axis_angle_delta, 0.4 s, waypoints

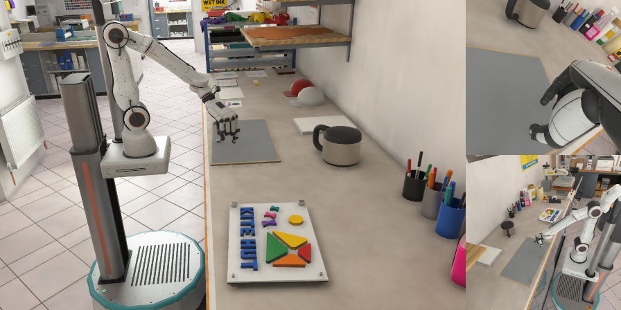R 474 -5 77, 3 -2 -100, 72 -69 4, 26, tips 21 33 177, 21 100 178, 9 62 105, -14 57 94, -31 56 84. Base. Camera 379 -1636 764, 6 90 -43, 100 -9 -4

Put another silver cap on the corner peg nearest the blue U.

position: -4.1 11.1 -1.6; rotation: 0.62 0.46 -0.64 2.6; gripper: 2.6; thumb: 0.0 0.1 0.0; index: -0.1 0.0 0.0; middle: 0.0 0.0 0.0; ring: 0.0 0.0 0.0; little: 0.0 0.0 0.0
base: 0.0 0.0 0.0
